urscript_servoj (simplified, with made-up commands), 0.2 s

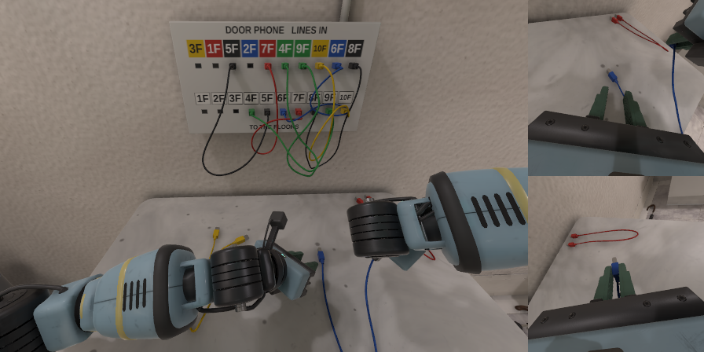R joints 146 31 -124 112 59 -92 -40, 585 -261 844, 52 -54 -65, -80 -58 -15, 12. L joints 97 22 -76 109 -149 57 48, 556 -74 805, 56 -60 -57, -70 -72 6, 28. Torso joints 284. Base. Head 2 31. Camera 241 3 1208, 86 3 -51, 3 -100 0
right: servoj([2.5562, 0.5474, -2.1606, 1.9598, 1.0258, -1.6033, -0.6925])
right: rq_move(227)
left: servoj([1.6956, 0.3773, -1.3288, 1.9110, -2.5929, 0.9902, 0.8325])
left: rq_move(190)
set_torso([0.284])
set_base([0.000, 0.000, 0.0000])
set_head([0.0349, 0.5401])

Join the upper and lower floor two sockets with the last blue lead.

right: servoj([2.5635, 0.5737, -2.1582, 1.9672, 1.0209, -1.5724, -0.7266])
right: rq_move(254)
left: servoj([1.7228, 0.3005, -1.3136, 1.9064, -2.5707, 1.1795, 0.9263])
